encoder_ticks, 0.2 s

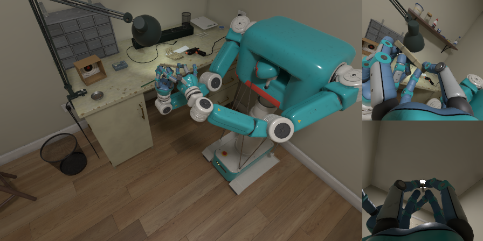R joints 55 -9 35 49 153 -94 18, 560 -205 1078, -8 5 100, 97 25 6, 17, tips 0 -15 123, 15 0 123, 0 16 123, -16 0 123. L joints 72 3 -31 55 -47 55 -89, 513 -175 1082, -19 -96 20, -17 24 96, 4, tips 0 8 123, 75 0 122, 0 -9 122, -76 0 122. Torso joints 355. Camera 881 372 1540, -37 -52 -77, -82 57 1
2672,1945,2444,2600,3784,981,2256,17,0,-15,123,15,0,123,0,16,123,-16,0,123,2867,2087,1699,2670,1516,2671,1032,4,0,8,123,75,0,122,0,-9,122,-76,0,122,355

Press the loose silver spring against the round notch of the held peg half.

2672,1945,2445,2600,3784,980,2256,7,0,-10,123,11,0,123,0,11,123,-11,0,123,2867,2087,1699,2670,1516,2671,1031,0,0,-9,112,75,0,122,0,15,104,-75,0,122,355
